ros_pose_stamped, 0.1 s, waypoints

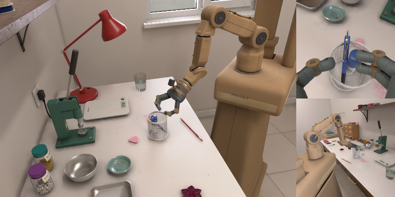R 461 -206 126, 80 -29 -52, -26 -96 14, 24, tips 0 -20 108, 10 19 109, -10 19 109. Camera 1070 206 631, -68 -52 -51, -58 81 -6
pose: {position: {x: 0.4606, y: -0.2064, z: 0.1258}, orientation: {x: 0.867, y: -0.080, z: 0.476, w: 0.126}}
gripper: {position: 0.0244}
thumb: {thumb_x: 0.0000, thumb_y: -0.0200, thumb_z: 0.1081}
index: {index_x: 0.0097, index_y: 0.0185, index_z: 0.1090}
middle: {middle_x: -0.0097, middle_y: 0.0189, middle_z: 0.1093}

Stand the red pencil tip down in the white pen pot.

pose: {position: {x: 0.4488, y: -0.1862, z: 0.1303}, orientation: {x: 0.897, y: -0.022, z: 0.418, w: 0.141}}
gripper: {position: 0.0255}
thumb: {thumb_x: 0.0000, thumb_y: -0.0208, thumb_z: 0.1081}
index: {index_x: 0.0097, index_y: 0.0193, index_z: 0.1089}
middle: {middle_x: -0.0097, middle_y: 0.0197, middle_z: 0.1093}
